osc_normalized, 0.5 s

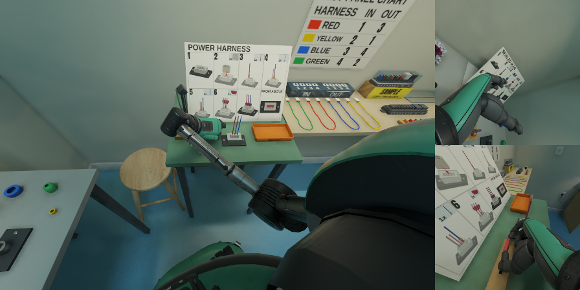R 518 -256 41, 51 -25 -82, -42 -91 2, 19, tips 17 23 107, 17 68 108, 6 44 68, -10 41 61, -21 40 55. L 218 549 264, 90 -42 13, -44 -87 20, 96, tips 15 12 123, 21 -106 124, 4 -106 125, -13 -107 122, -28 -104 102. Base. Head -29 45. Camera 119 -39 500, 53 -34 -78, -48 -87 6

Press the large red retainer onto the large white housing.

[-0.130, -0.121, 0.545, 0.008, -0.016, -0.008, 0.68, 0.004, 0.012, -0.001, 0.000, 0.000, 0.000, 0.000, 0.003, -0.009, -0.006, 0.005, -0.006, 0.000, 0.000, 0.000, 0.000, 0.000, 0.000, 0.000, 0.000, 0.000, -1.00, 0.000, 0.000, 0.000, 0.000, 0.000, 0.000, 0.000, 0.000, 0.000, 0.000, 0.000, 0.000, 0.000, 0.000, 0.000, 0.000, 0.000, 0.000, 0.000, 0.000]
